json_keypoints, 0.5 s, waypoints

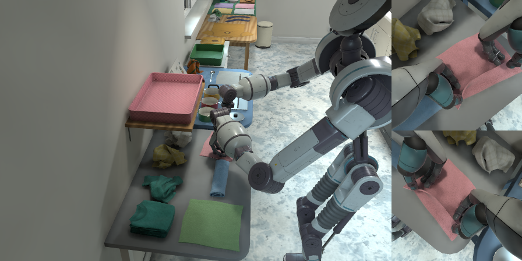R 498 -345 785, -60 -1 -80, 79 18 -59, 12, tips 22 43 152, 30 75 154, 6 76 154. L 517 -179 780, -60 0 -80, -79 16 60, 20, tips 21 -38 153, 30 -77 155, 5 -80 155. Base. Camera 456 1285 1892, 13 -82 -56, -99 -15 -1
{"right": {"points": [570.1, -344.5, 881.0, 485.4, -348.3, 794.5, 510.9, -342.5, 775.4], "thumb": [21.5, 42.8, 152.1], "index": [29.9, 74.9, 153.9], "middle": [5.8, 76.1, 153.9]}, "left": {"points": [589.2, -179.4, 875.4, 501.0, -176.0, 791.7, 532.3, -182.4, 767.9], "thumb": [21.2, -38.4, 153.2], "index": [29.7, -77.1, 154.8], "middle": [5.2, -79.9, 154.9]}, "base": [0.0, 0.0, 0.000]}

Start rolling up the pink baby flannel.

{"right": {"points": [530.5, -343.6, 919.3, 474.8, -348.9, 810.5, 519.4, -340.6, 797.5], "thumb": [21.2, 34.0, 153.0], "index": [29.9, 82.2, 154.7], "middle": [5.8, 82.1, 154.3]}, "left": {"points": [550.2, -180.3, 914.4, 493.6, -176.0, 806.0, 539.1, -183.6, 792.6], "thumb": [21.2, -33.4, 153.2], "index": [29.7, -82.1, 154.9], "middle": [6.0, -82.4, 154.8]}, "base": [0.2, 0.2, 0.000]}
